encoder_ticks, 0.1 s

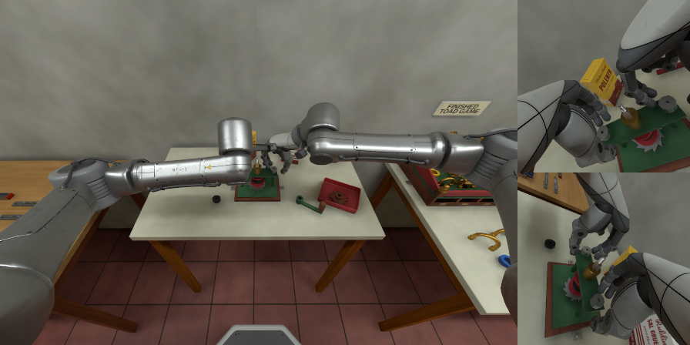R joints 68 53 -74 118 60 -51 33, 615 -59 870, 0 1 -100, 60 80 1, 37, tips 14 24 134, 26 77 135, 7 78 135, -11 44 71. L joints 60 35 -65 120 33 -102 93, 609 51 871, 0 0 -100, -99 -16 0, 37, tips 14 -24 134, 26 -77 135, 7 -76 135, -11 -43 71. Torso joints 642. Base. Head 0 46. Camera 137 -2 1342, 69 0 -72, 0 -100 0
2824,2651,1211,3386,2728,1469,2421,37,14,24,134,26,77,135,7,78,135,-11,44,71,2735,2451,1303,3412,2423,883,3112,37,14,-24,134,26,-77,135,7,-76,135,-11,-43,71,642,0,0,2048,2047,2570

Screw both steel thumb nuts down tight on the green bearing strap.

2827,2647,1211,3388,2736,1471,2412,38,14,24,134,26,78,136,7,78,135,-11,44,71,2732,2455,1304,3412,2417,879,3116,37,14,-23,134,26,-78,136,7,-77,136,-11,-43,71,642,0,0,2048,2048,2570
